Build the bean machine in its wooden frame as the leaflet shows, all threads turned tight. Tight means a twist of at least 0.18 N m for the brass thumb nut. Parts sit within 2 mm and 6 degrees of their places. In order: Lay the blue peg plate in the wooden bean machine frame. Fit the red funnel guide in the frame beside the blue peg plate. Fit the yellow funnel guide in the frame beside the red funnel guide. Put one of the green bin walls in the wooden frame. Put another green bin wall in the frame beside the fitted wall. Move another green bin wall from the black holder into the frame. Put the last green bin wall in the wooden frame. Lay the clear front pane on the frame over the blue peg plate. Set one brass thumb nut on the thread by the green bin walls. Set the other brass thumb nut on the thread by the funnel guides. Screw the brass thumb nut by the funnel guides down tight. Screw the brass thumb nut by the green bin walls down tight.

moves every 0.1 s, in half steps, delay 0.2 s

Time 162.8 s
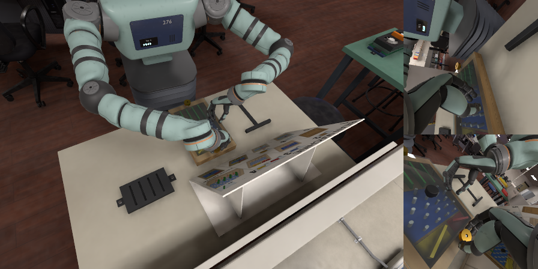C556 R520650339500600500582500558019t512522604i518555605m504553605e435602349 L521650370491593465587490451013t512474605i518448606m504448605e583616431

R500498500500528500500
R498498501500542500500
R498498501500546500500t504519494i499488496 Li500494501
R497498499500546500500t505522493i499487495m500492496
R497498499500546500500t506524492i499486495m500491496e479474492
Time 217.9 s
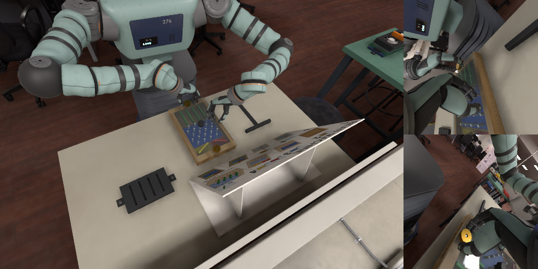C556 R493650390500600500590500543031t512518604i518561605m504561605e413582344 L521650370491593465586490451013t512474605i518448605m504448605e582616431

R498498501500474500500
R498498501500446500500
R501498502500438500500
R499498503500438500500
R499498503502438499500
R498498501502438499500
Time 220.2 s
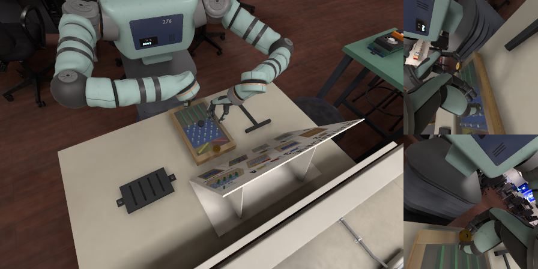C556 R493650391500600500517500599021t512520604i518554605m504553605e424592346 L521650370491593465587490451013t512474605i518448605m504448605e582616431

Rt502523493i499484495m500494497
Rt502520494
R498498501500510500500t502515496i500488496m500495498
R498498501500528500500t503515496
R498498501500538500500
R498498501500540500500t505518494i498487495 Li501495501
R499498498500542500500t507521493i498486494m500493497e477480497
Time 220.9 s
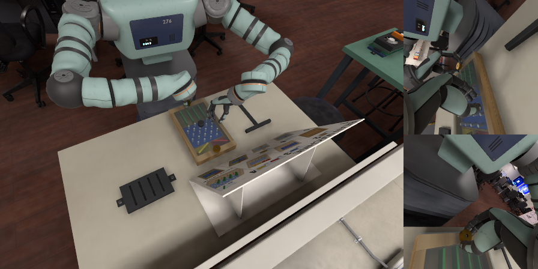C556 R493650391500600500533500594019t509522604i519553605m503553605e421591345 L521650370491593465587490451013t512474605i518448605m504448605e582616431

R499498498500542500500t508523492i498484494m500492497
R501498497499542498500i499485494
R501498497499542498500
R501498497500542500500m501490496 Li501494501
R503498497500542500500
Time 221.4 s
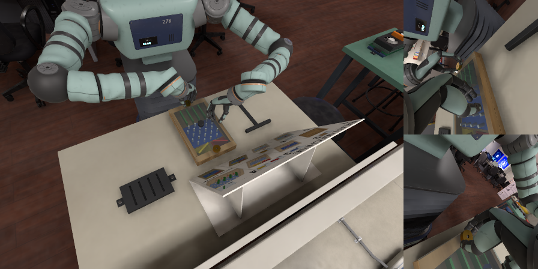C556 R492650391500600500570499571017t510523604i520552605m502554605e415584344 L521650370491593465586490451013t512474605i518448605m504448605e582616431

R503496497498544501500
R501498497498544501500
R503498497500534500500t509521493 Li501494502
hold
Rt512522493
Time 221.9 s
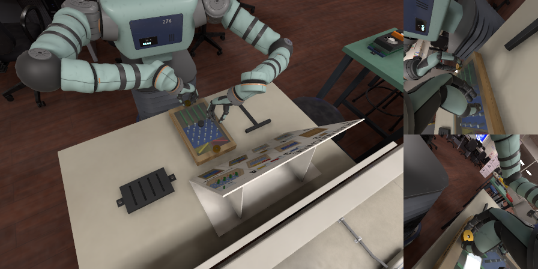C556 R492650391500600501589500545017t508523603i520551605m503554605e414578345 L521650370491593465587490451013t512474605i518448605m504448605e582616431

hold
Li501493502
R500498500500500500500
hold
Rt512522492
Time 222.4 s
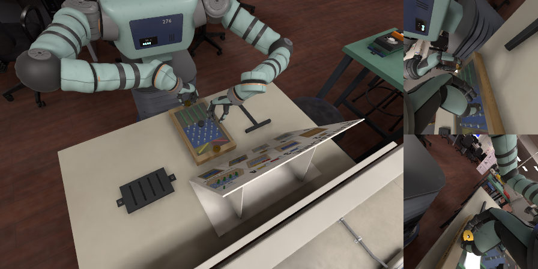C556 R492650391500600501590499545017t509523604i520550604m503554605e414578345 L521650370491593465587490451013t512474605i518448605m504448605e582616431

hold
R498498501500500500500
Rt513523492
hold
Rt504520493i497486495m501486495
Rt494515494i498487495m501489496 Li501494502
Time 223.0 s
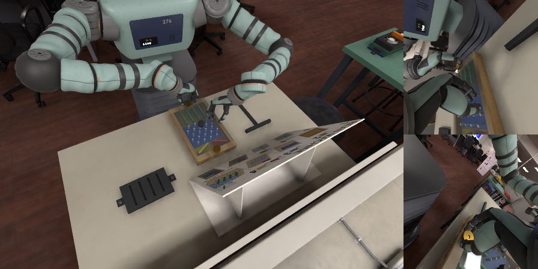C556 R492650392500600502589499545007t522532602i519548604m502554605e414578345 L521650370491593465587490451014t512474605i518448605m504448605e582616431

Rt493507497m501491497
Rt493507497i500488495m502491497
Rt494507498i500489496m501491497
Rt495499500i500496498m501496498
Rt493486503i499509501m500505499
Rt492478504i499516502m500510500
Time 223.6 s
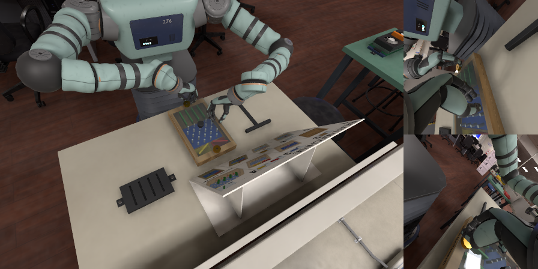C556 R493650392500600502590499545000t523539600i518545604m503551605e414578345 L521650370491593465587490451014t512474605i517447606m504448605e582616431

Rt491476505i500516502m501510501 Li502495501
Rt489474505i500510501
R498502494t488473504
Rt488485501i500500499
Rt498501501i500499500 Li501495501
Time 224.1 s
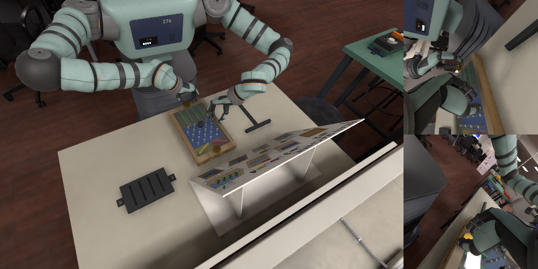C556 R492650391500600501590499544037t512511604i518562606m504561606e414578345 L521650370491593465587490451014t512474605i518448606m504448605e582616431

Rt502507500
Rt504509500
hold
hold
R501494497498502501500t500501500i500501500 L502502499t500503500i501492501m500497500
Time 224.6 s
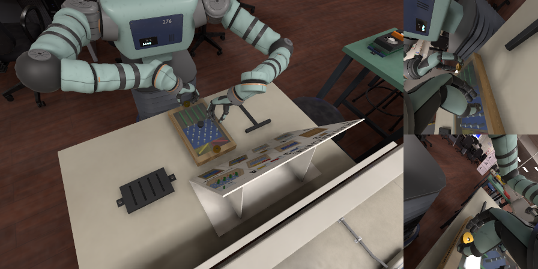C556 R492650391500600501590500545032t512517605i518561606m504561606e414578345 L521650370491593465587490451014t512474605i518447605m504448605e582616431

R502490495497504499500 L502496499t500508500i501485501m500491501
R501484497 L501488502t500508500i500484500m500491500
R498478501 L497480503i500486500m500494500
R497474503 L497470503i499498499
R498466501497498499500 L500462500500498500500i499505500
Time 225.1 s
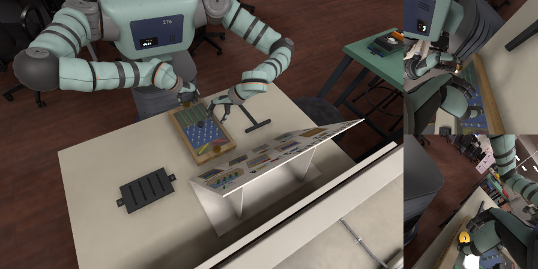C556 R493646390500600500590500543032t513517605i518562606m504561606e414575345 L521647370491593465586490451034t512482605i518431606m503439605e583615431

R502440488487494495500 L511458495500490504500i500507500
R506418478477488488500 L522454490497482508500i500505500
R509412474471484484500 L530452489498476510500
R508414473471484484500 L535450485497472512500
R508418473473484483500 L537450484497470512500
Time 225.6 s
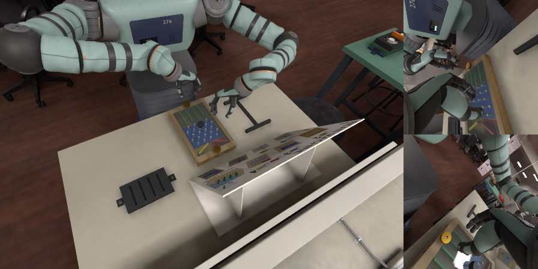C556 R495627384511598483586500552032t512517605i518562606m504561606e409563348 L527635367491592462593495465031t512482605i518438606m503438605e586609434

R508424473473484483500 L539454483496470511500
R505438476476486484500 L534460483493470505500
R503452481481490486500 L530464485492470501500
R502468488490494491500 L526470489492474501500
R501480493493496494500 L520476491494480501500
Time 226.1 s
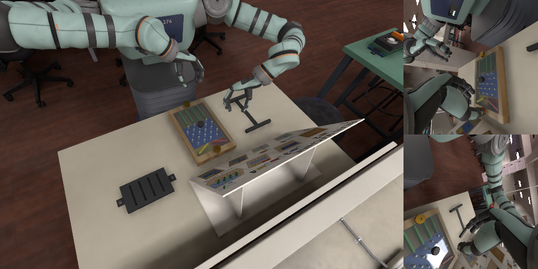C556 R498610377528590465578500562032t512517605i518562606m504561606e402556352 L537624363497589455600500493031t512482605i518438606m503438605e589604441

R501490497 L513482494497486499500
L507488497497490499500
L504494498
R496498502
hold
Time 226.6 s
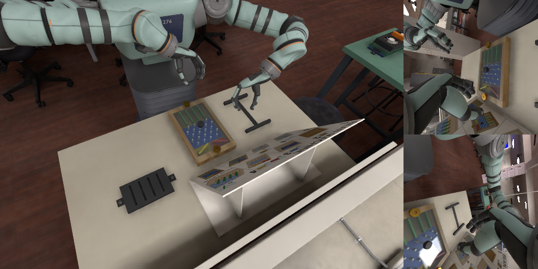C556 R498608376530588464578500563032t512517605i518562606m504561606e401555352 L541621361501588453600500503031t512482605i518438606m503438605e590602444

hold
hold
hold
hold
hold
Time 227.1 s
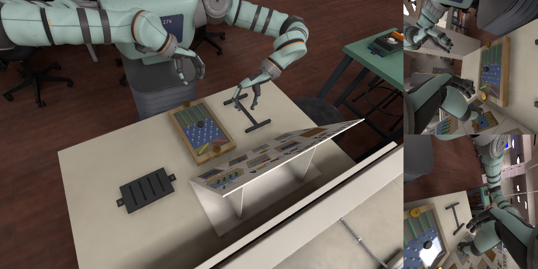C556 R498608376530588464578500563032t512517605i518562606m504561606e401555352 L541621361501588453600500503031t512482605i518438606m503438605e590602444

hold
hold
hold
hold
hold
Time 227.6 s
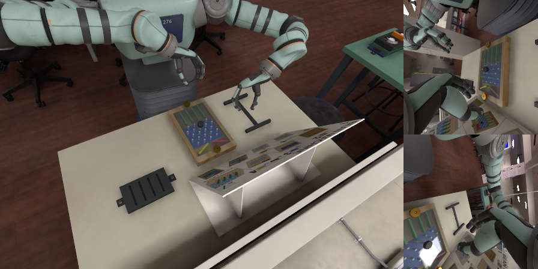C556 R498608376530588464578500563032t512517605i518562606m504561606e401555352 L541621361501588453600500503031t512482605i518438606m503438605e590602444

done
